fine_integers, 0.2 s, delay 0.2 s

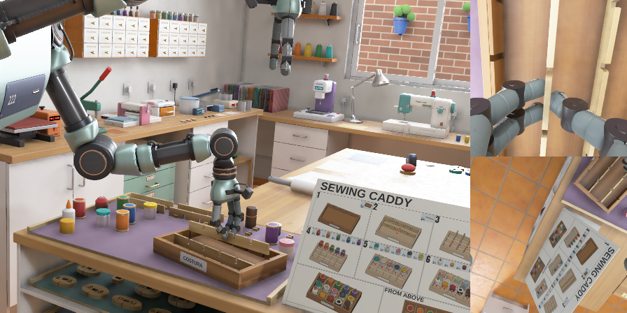R 624 3 1374, 0 0 -100, 0 100 0, 126, tips 0 -75 146, 12 74 147, -12 74 147. L 547 285 923, 10 1 -100, -66 -75 -7, 0, tips 0 7 145, 12 -9 146, -12 -9 146. Base. Camera 513 -1154 1436, 3 98 -21, 100 -1 7
62401,280,137378,-3,-31388,33,12610,0,-7489,14558,1151,7363,14674,-1152,7363,14674,54742,28461,92323,-28938,10919,-1352,0,0,741,14484,1152,-866,14592,-1151,-901,14609,0,0,0

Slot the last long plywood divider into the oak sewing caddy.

62400,275,137375,-2,-31403,17,12610,0,-7487,14559,1152,7360,14675,-1151,7360,14675,54623,28663,91551,-28747,11000,-646,0,0,-1121,13512,1152,693,13860,-1152,688,13868,-2,12,-4
